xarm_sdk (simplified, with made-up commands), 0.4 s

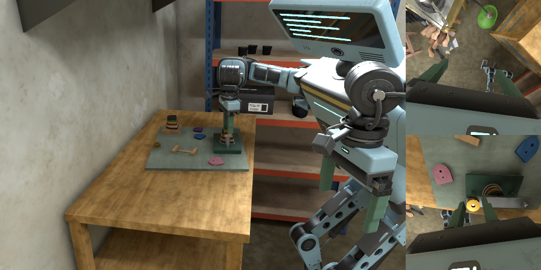R 416 -262 110, 0 0 -100, -1 -100 0, 37. L 429 418 244, 0 0 -100, 0 -100 0, 110. Base. Camera 786 801 575, -23 -89 -40, -97 25 0
right.set_servo_cartesian([416.0, -262.1, 110.1, -179.9, -0.1, -0.4])
right.set_gripper_position(289)
left.set_servo_cartesian([428.9, 417.7, 243.5, -180.0, 0.0, 0.1])
left.set_gripper_position(850)
base.move(0.0, 0.0, 0.0)

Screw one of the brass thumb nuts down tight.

right.set_servo_cartesian([415.9, -262.1, 109.6, -180.2, 0.0, 48.3])
left.set_servo_cartesian([428.8, 417.6, 243.6, -180.0, 0.0, 0.1])
base.move(-0.1, -0.1, 0.0)
